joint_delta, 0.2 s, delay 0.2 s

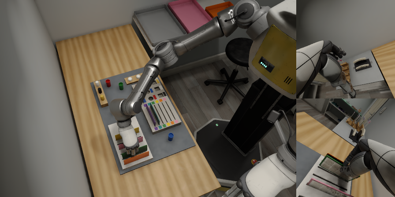R joints 45 36 -42 70 87 -59 -52, 716 -185 102, 3 9 -100, 30 95 10, 0, tips 17 43 134, 18 59 135, 7 47 80, -11 43 71. L joints 72 59 -36 117 66 -103 62, 648 224 556, 0 0 -100, -100 0 0, 104, tips 9 10 133, 25 -112 135, 7 -113 135, -11 -113 131. Torso joints 867. Base. Camera 920 198 1156, -34 -46 -82, -81 59 0

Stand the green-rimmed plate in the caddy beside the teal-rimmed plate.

R440601518723416522724500t501512496i502490496m500500495r500500494 L500500500501500499501500 B500500500
